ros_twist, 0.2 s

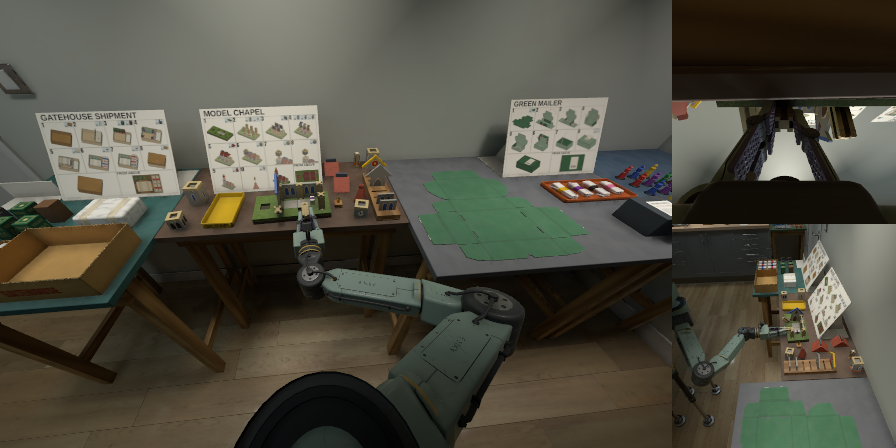R 792 40 875, 100 8 0, -8 100 0, 21. Base. Head -5 43. Camera 239 -7 1346, 73 -7 -68, -9 -100 0

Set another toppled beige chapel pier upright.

twist: {linear: {x: -0.004, y: 0.000, z: 0.062}, angular: {x: 0.01, y: 0.04, z: 0.00}}
gripper: {position: 0.000}
cmd_vel: {linear: {x: 0.000, y: 0.000}, angular: {z: 0.00}}
head: {pan: 0.00, tilt: 0.00}
